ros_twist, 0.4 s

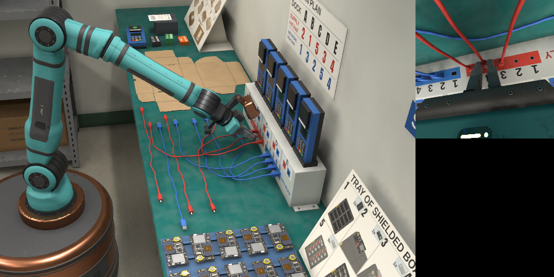R 806 -200 50, 75 0 -66, 0 100 0, 12. Base. Camera 305 -1656 1098, 19 80 -57, 98 -21 3

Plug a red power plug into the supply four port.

twist: {linear: {x: 0.039, y: 0.001, z: 0.001}, angular: {x: 0.00, y: 0.00, z: 0.00}}
gripper: {position: 0.000}
cmd_vel: {linear: {x: 0.000, y: 0.000}, angular: {z: 0.000}}
